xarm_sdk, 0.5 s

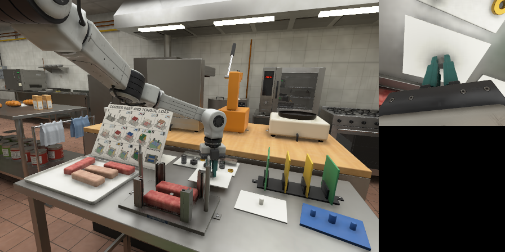R 859 -127 40, 0 0 -100, 54 -84 0, 13. Base. Camera 159 -352 400, 88 41 -22, 43 -90 3
arm.set_servo_cartesian([859.1, -126.8, 39.5, -180.0, -0.2, 32.6])
arm.set_gripper_position(117)
base.move(0.0, 0.0, 0.0)

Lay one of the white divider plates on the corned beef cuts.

arm.set_servo_cartesian([847.8, -123.6, 157.2, -180.0, 0.0, 32.6])
arm.set_gripper_position(3)
